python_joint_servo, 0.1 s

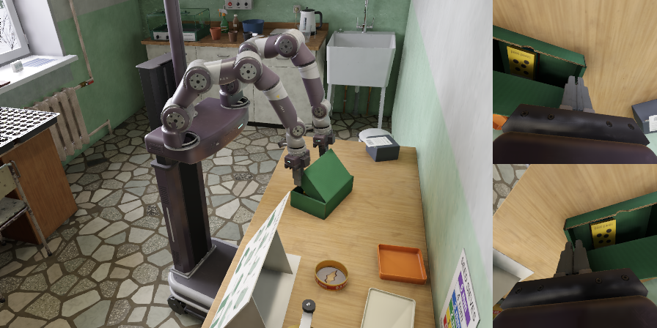R joints -29 34 35 83 -10 24 53, 439 4 119, 10 -3 -99, 26 96 0, 6. L joints 2 36 26 96 4 14 -8, 470 201 118, 12 -1 -99, 4 100 -1, 4. Torso joints 787. Base. Camera 891 -1124 947, -44 73 -52, 87 49 -5
right.servo_j([-0.507, 0.601, 0.606, 1.449, -0.175, 0.418, 0.931])
right.gripper.move(0.006)
left.servo_j([0.037, 0.634, 0.459, 1.676, 0.065, 0.249, -0.143])
left.gripper.move(0.004)
torso.move(0.787)
base.move(0.000, 0.000, 0.000)

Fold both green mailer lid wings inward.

right.servo_j([-0.508, 0.603, 0.602, 1.446, -0.173, 0.426, 0.929])
right.gripper.move(0.000)
left.servo_j([0.030, 0.643, 0.456, 1.672, 0.032, 0.257, -0.113])
left.gripper.move(0.000)
